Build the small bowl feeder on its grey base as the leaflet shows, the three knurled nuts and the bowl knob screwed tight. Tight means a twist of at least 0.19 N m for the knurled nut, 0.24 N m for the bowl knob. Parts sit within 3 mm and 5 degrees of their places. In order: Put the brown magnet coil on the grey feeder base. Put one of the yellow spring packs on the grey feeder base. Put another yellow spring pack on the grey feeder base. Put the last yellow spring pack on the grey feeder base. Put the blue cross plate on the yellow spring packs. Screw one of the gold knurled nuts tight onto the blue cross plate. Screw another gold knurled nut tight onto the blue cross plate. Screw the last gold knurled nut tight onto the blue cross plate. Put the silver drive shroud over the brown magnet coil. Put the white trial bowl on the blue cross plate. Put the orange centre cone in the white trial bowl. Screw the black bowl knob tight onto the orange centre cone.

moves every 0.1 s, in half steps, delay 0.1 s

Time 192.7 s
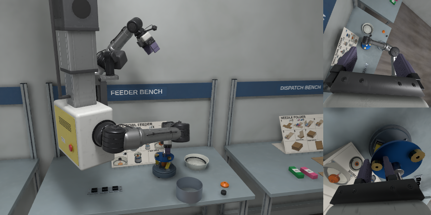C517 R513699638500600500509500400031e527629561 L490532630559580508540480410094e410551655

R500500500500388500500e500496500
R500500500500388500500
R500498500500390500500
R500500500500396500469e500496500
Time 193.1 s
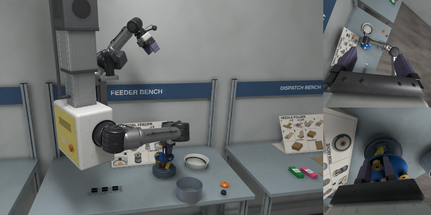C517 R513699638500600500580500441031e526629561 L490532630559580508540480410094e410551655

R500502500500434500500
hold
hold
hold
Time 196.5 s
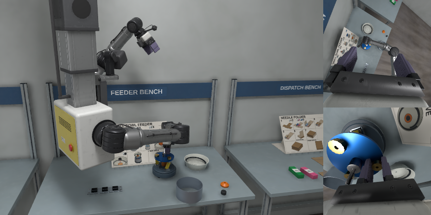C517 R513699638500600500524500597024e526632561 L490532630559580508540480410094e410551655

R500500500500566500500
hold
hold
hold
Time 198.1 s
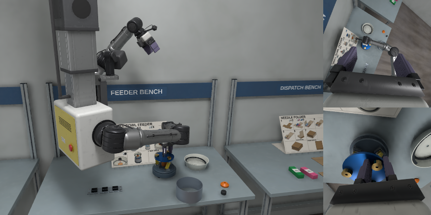C517 R513699638500600500588500547031e526632560 L490532630559580508540480410094e410551655

R500500500500412500500
R501500499500392500500e500496503
R500500500500390500500
R500498500500388500500e500492503
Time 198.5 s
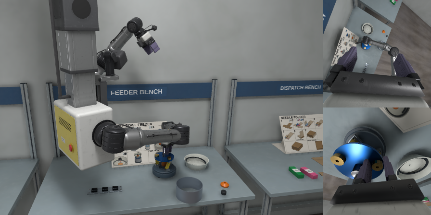C517 R513699638500600500542500591031e526632560 L490532630559580508540480410094e410551655

R500500500500388500500
R500500500500388500500
R500500500500388500500e500496500
R500500500500390500500
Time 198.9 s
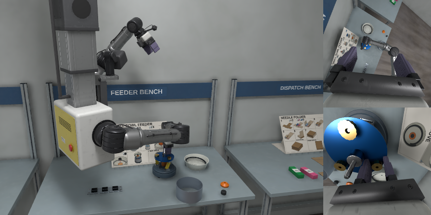C517 R513699638500600500460500592031e526631561 L490532630559580508540480410094e410551655

R500498500500396500468e500492503
R500500500500434500500
hold
R500502500
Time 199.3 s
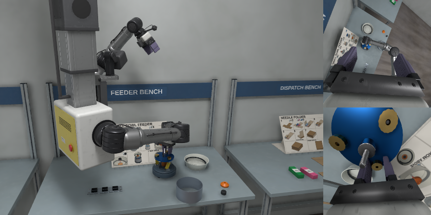C517 R513699638500600500415500553031e527630561 L490532630559580508540480410094e410551655

R500502500500500500500
hold
hold
R500502500500544500500
R500502500500586500500
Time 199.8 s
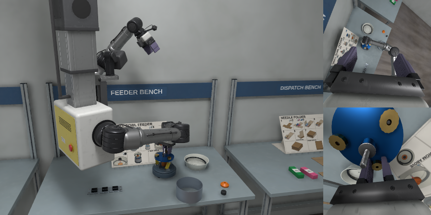C517 R513699638500600500415500553024e527630561 L490532630559580508540480410094e410551655

R500502500500602500500e500502497
R500502500500604500500
R500500500500608500500e500500500
R499500499501600501500
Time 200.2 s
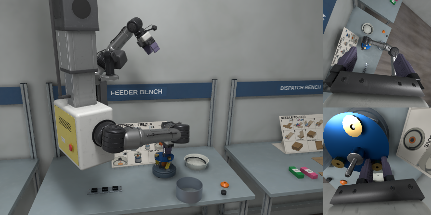C517 R513699638500600500468500595025e526631561 L490532630559580508540480410094e410550655

R500500500500562500500
R500500500500522500500
R501500499500506500500
hold
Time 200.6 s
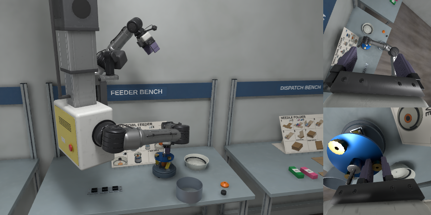C517 R513699638500600500515500599023e526632560 L490532630559580508540480410094e410551655

hold
R501500499500548500500
R501500499500594500500e500500503
R501500499500612500500
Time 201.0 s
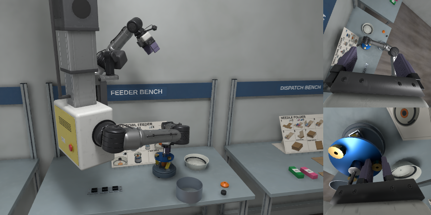C517 R513699638500600500537500593024e526632560 L490532630559580508540480410094e410551655

R500500500500606500500
R500500500500568500500
hold
R500500500500506500500
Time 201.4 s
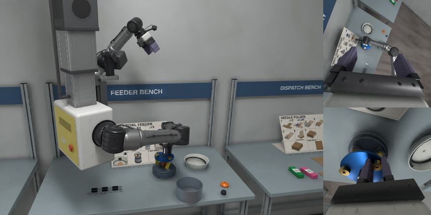C517 R513699638500600500583500555023e526633560 L490532630559580508540480410094e410551655

hold
hold
R500500500500502500514
R500500500500502500508
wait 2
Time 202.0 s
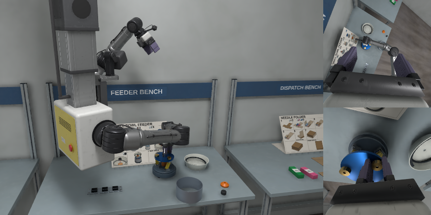C517 R513699638500600500584500555029e526633560 L490532630559580508540480410094e410551655

hold
hold
hold
hold
hold
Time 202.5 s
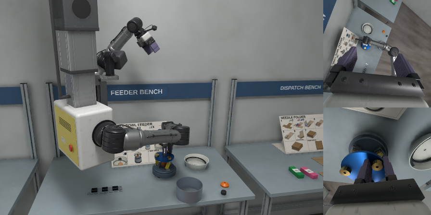C517 R513699638500600500584500554031e526633560 L490532630559580508540480410094e410551655

R500492500e501488501
R500480500500498500500
R500462500500490500500
R500452500500480500493
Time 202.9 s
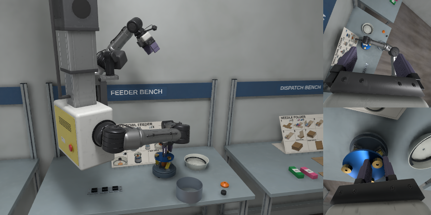C517 R513696638500600500583500556031e527631560 L490532630559580508540480410094e410551655

R500446500500460500500
R500448500500438500500
R500456500500418500500e504472498
R500466500500404500500e503476500
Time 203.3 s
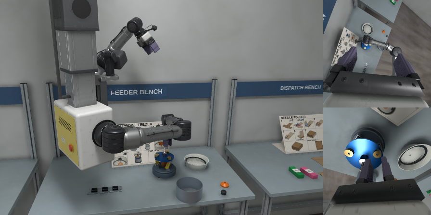C517 R513685638500600500558500582024e528625559 L490532630559580508540480410094e410551655

R500474500500398500500e503482497
R500482500500396500500e501490499
R501490501500396500500e500494500
R500496500500396500500e500498500
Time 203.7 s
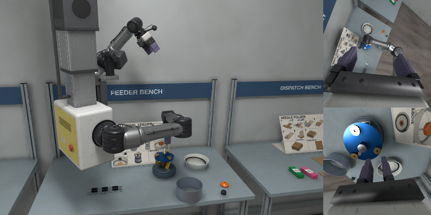C517 R513680638500600501485500599024e529621559 L490532630559580508540480410094e410551655

R500498497500396500500
R501500496499396499500
R507500487501396496500e509494487
R510498474502396491500e517490472
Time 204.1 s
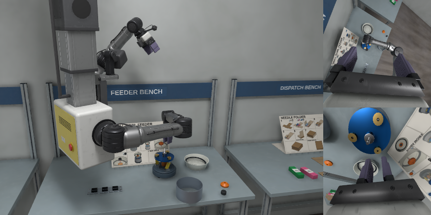C517 R513679638501600500420500560024e529621558 L490532630559580508540480410094e409550655

R518498457504398487500e528484452
R522500447505400483500
R523508437505402477500
R524512433502402474500
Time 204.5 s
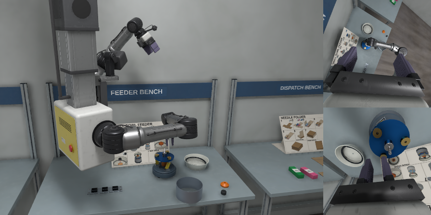C517 R517679628510599507401510488024e534618549 L490532630559580508540480410094e410551655

R527524432499402472500e527488430
R527532432496404469500e524490430
R527540430493406466500e517494437
R527548430490406464500e516496436
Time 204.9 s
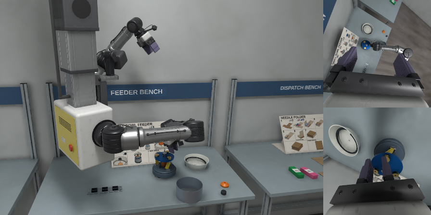C517 R523685613522596518439528426024e540616534 L490532630559580508540480410094e410551655

R527546430487408461500e511496444
R526544431484410458500e511490444
R526546431481412458500
R526544434480416457500e508514444
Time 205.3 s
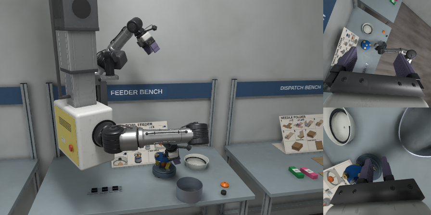C517 R529695598534589529510527404024e543615521 L490532630559580508540480410094e410551655

R522540441480428460500e503538438
R517532453485442467500e500546438
R512520470489462476500e499538448
R509512481492478485500
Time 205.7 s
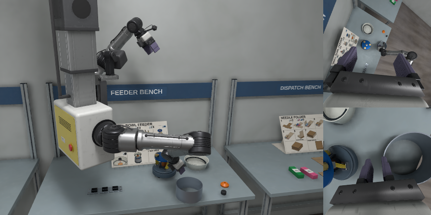C517 R533703586542583536560505420024e544621508 L490532630559580508540480410094e410550655

R505504491497490492500
R501502499
hold
hold
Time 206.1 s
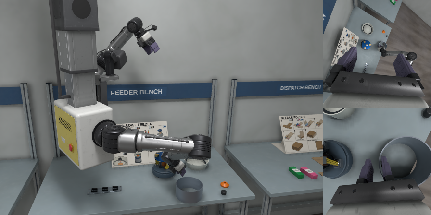C517 R534704584544582538565500424024e544624504 L490532630559580508540480410094e410550655

hold
Re498520485
Re496536472
Re493544469
Re492544471
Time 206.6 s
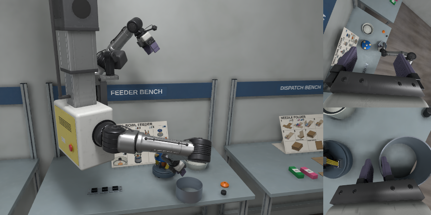C517 R534704584544582537565500424024e543628502 L490532630559580508540480410094e410551655

Re489546474
hold
Re497514489
hold
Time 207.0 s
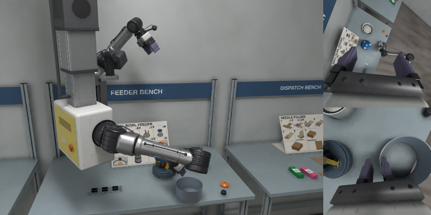C517 R534704584544582537565500424024e542636497 L490532630559580508540480410094e410551655

hold
hold
R501508501
R503516500
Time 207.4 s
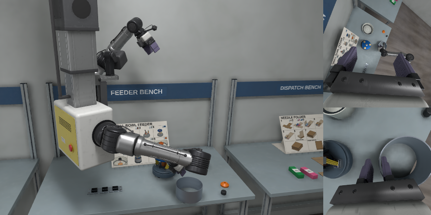C517 R534704584544582538565500424024e541637496 L490532630559580508540480410094e410551655

R503528500
R503534500
R501528499500498500500
R500520497500498500476
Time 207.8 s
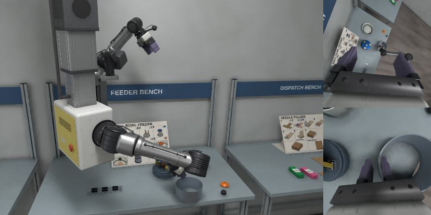C517 R534710584544582538565500424024e541639497 L490532630559580508540480410094e410551655

R501510499
R501504501
hold
hold
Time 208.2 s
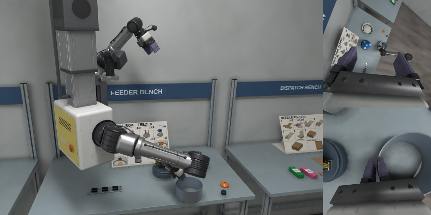C517 R535712584544582538566500424007e540641497 L490532630559580508540480410094e410551655

hold
R500502500
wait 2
R500494500
R497482503
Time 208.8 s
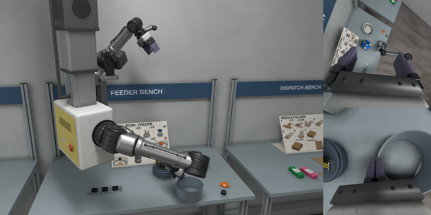C517 R535712584543582538566500425001e540641497 L490532630559580508540480410094e410551655

R492462512500498500500
R487446520499494499500
R476438529499492499500
R469438537499490499500
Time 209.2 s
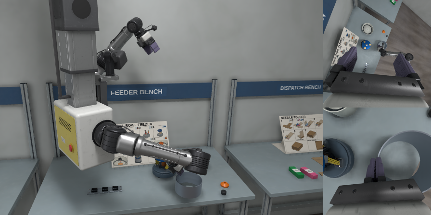C517 R532703587542582539568500426001e541638498 L490532630559580508540480410094e410551655

R473452532499490499500
R484470523499494499500
R493486510
R497494503
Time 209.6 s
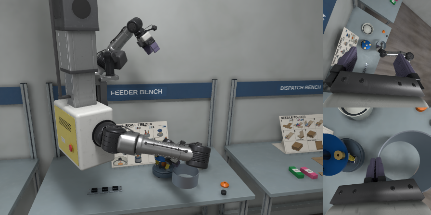C517 R527695593540582541572500430001e543634504 L490532630559580508540480410094e410551655

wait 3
R501500499499500499500
hold
R503500500
hold
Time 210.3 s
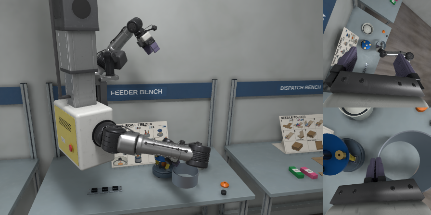C517 R527694593540582541572499430001e543633504 L490532630559580508540480410094e410551655

hold
hold
R495488506500498497500
R486474515498494496500
R476454529497490497500
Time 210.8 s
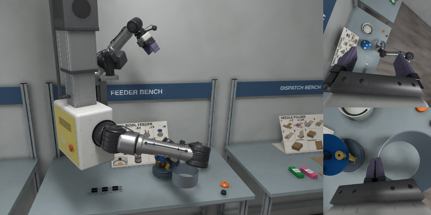C517 R527694594541582541572499431001e543633504 L490532630559580508540480410094e410551655

R466436542497488497500
R455422554498486496500
R447414563497482494500e500450574
R442416569496480496500e495446582
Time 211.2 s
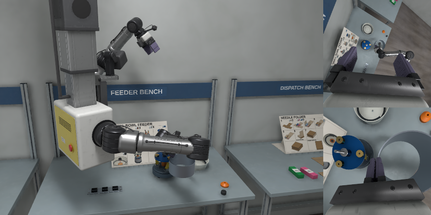C517 R520681602539581543578497437001e543627514 L490532630559580508540480410094e410551655

R439424572497480494500e489448585
R436448575497478494500e484464588
R435474576497478494500e477480587
R439512572497478494500e471506585
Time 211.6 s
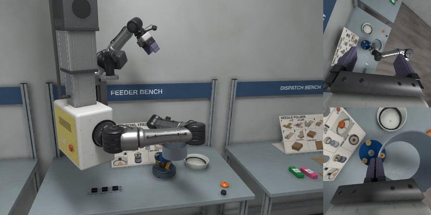C517 R507666618534581547586493450001e541617532 L490532630559580508540480410094e410550655

R443544565498480496500e472528572
R455574551498484496500e473546559
R466590540498488496500e475554545
R477588525499492499500e479552532
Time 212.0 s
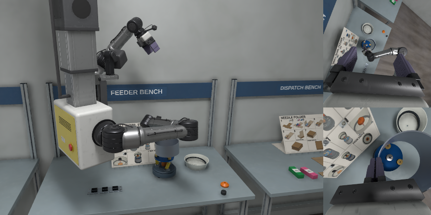C517 R495674632530581550592489463001e535622549 L490532630559580508540480410094e410550655

R485570516
R493564505497498500500
R497532503
R500510500500500497500
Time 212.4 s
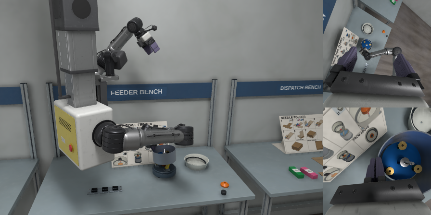C517 R490689636527582551594489467002e531631554 L490532630559580508540480410094e410551655

hold
hold
hold
hold
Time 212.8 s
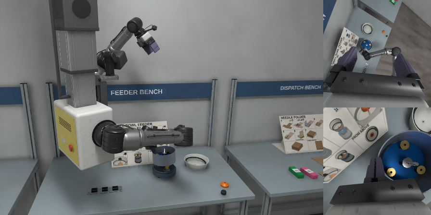C517 R490691636528581551594488467002e530632554 L490532630559580508540480410094e410551655

hold
hold
R501496501
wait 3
R500508500
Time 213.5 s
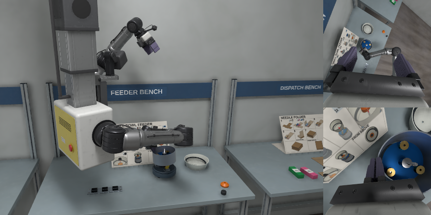C517 R491691636528581551594488467002e530632554 L490532630559580508540480410094e410551655

R500516500501500499500
R500526500
R501534499501500499500
R500534497501500499500
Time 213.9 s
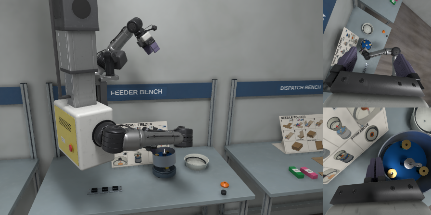C517 R491694637528581552594489467001e530634554 L490532630559580508540480410094e410551655

R499528499501500499500
R500524500
R501520501
R501516499
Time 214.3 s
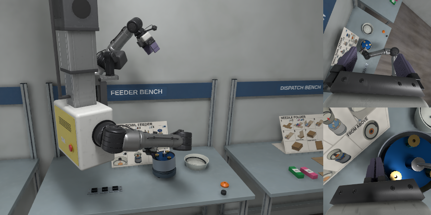C517 R490701636528580553594489467001e529639554 L490532630559580508540480410094e410551655

R501510499
R500504500
hold
hold
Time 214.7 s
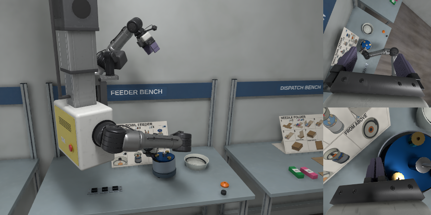C517 R490703636528580553594489467001e529640554 L490532630559580508540480410094e410551655

R501502501500500500514
R501500501500500500507
hold
hold
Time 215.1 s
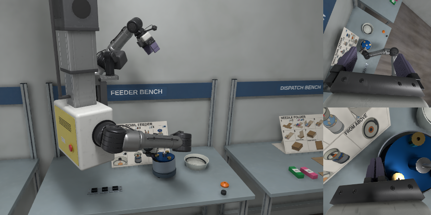C517 R491703636528580553594489467004e529640554 L490532630559580508540480410094e410551655

hold
hold
hold
hold
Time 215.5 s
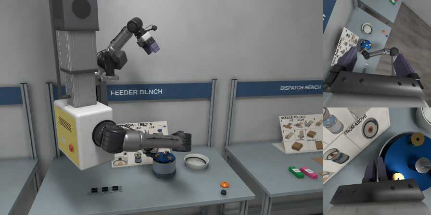C517 R491703636528580553594489467008e529640554 L490532630559580508540480410094e410551655

R500494500
R500486500
R499474501
R500466500
R500470500
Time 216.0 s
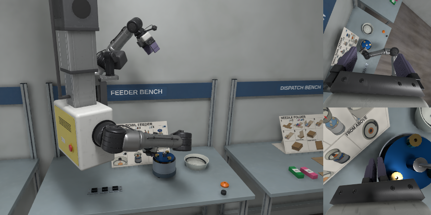C517 R491700636528580553594489467007e529639554 L490532630559580508540480410094e410551655

R500478500
hold
hold
hold
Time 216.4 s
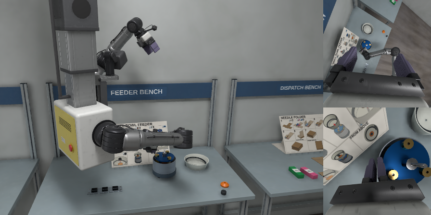C517 R491696637528580553594489467007e530636554 L490532630559580508540480410094e410551655

R499500499
R500498500
R500492500
R504482501501500501519
R516464501501502501500
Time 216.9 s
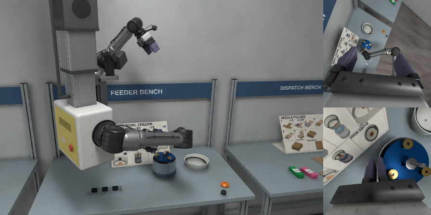C517 R491694636528580553594489467007e530635554 L490532630559580508540480410094e410551655

R533448500503506503500
R554440501506510505500
R572442501507512507500
R589462504509514508500
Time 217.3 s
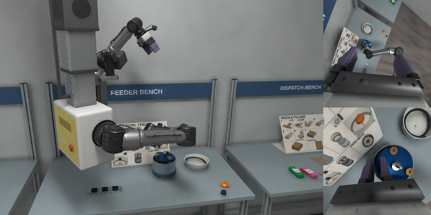C517 R499683637528579554592493462023e533629549 L490532630559580508540480410094e410551655

R599488505510516509500
R606516503512518511500
R612534503512518511500
R612542503513518509500
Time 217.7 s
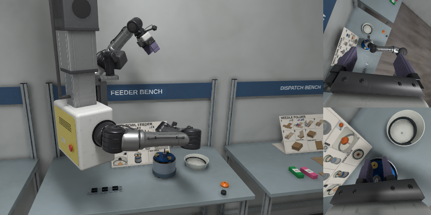C517 R521683637529577556587503451026e538628539 L490532630559580508540480410094e410551655

R609546503513518509500
R609548503512518511500
R609550503512518511500
R609550503513518509500
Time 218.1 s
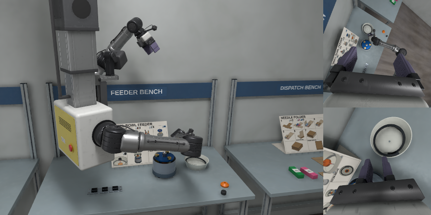C517 R545692638531575559579515440026e539635533 L490532630559580508540480410094e410551655

R606550503512518511500
R603548503512516511500
R599544505513514509500
R582538505510512507500
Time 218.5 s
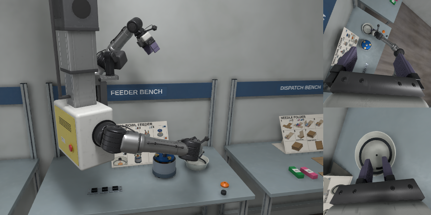C517 R568703639532572562569527433026e537641535 L490532630559580508540480410094e410551655

R565530503507510507500
R541520503504508504500
R523512502503504503500
R510508501501502501500
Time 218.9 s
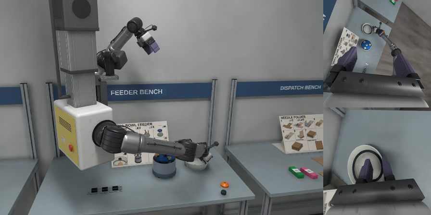C517 R581709639533570563563533430026e533646541 L490532630559580508540480410094e410551655

hold
hold
R499498501
hold
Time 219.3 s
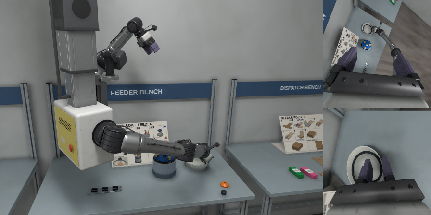C517 R582709639533570563563533430026e532647542 L490532630559580508540480410094e410551655

R500500500
R500508500
R501516501
R501528501
